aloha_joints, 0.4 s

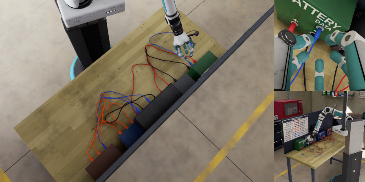R joints -66 59 100 67 -35 82, 439 521 158, 68 24 -69, 10 -97 -23, 41, tips 0 -29 147, 27 -9 147, 17 23 147, -17 23 147, -27 -9 147. Torso joints 932. Base. Camera 894 -44 1351, -27 15 -95, 37 93 4
[-1.147, 1.029, 1.750, 1.171, -0.606, 1.431, 0.26, 0.000, -0.029, 0.147, 0.027, -0.009, 0.147, 0.017, 0.023, 0.147, -0.017, 0.023, 0.147, -0.027, -0.009, 0.147, 0.932, 0.000, 0.000, 0.000]

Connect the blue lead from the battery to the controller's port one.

[-1.226, 1.045, 1.713, 1.329, -0.624, 1.366, 0.26, 0.000, -0.029, 0.147, 0.028, -0.009, 0.147, 0.017, 0.023, 0.147, -0.016, 0.024, 0.147, -0.027, -0.009, 0.147, 0.932, 0.000, 0.000, 0.000]
